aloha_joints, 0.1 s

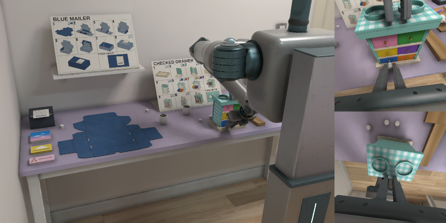R joints 79 21 -85 100 -78 97 81, 479 -37 177, -38 0 -93, 0 -100 0, 14. L joints 85 -10 -140 128 -149 98 -24, 446 -8 37, 71 0 -71, 0 -100 0, 16. Torso joints 765. Base. Camera -884 783 762, 87 -30 -39, -32 -95 1
[1.492, -0.172, -2.437, 2.230, -2.597, 1.710, -0.418, 0.13, 1.383, 0.362, -1.478, 1.753, -1.362, 1.693, 1.408, 0.11, 0.765, 0.000, 0.000, 0.000]

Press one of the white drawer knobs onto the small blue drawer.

[1.499, -0.165, -2.437, 2.223, -2.599, 1.693, -0.426, 0.00, 1.365, 0.361, -1.489, 1.746, -1.382, 1.681, 1.399, 0.11, 0.764, 0.000, 0.000, 0.000]
